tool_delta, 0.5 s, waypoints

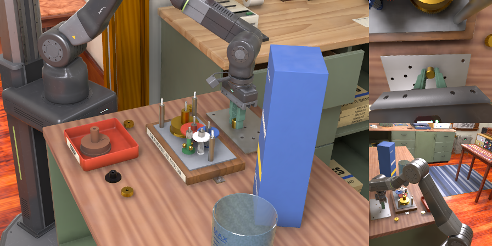R 173 825 1357, -1 100 0, -49 0 87, 21. Base. Camera 850, 2 52 85, 100 -3 0

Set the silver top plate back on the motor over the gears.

R522498398500500500479
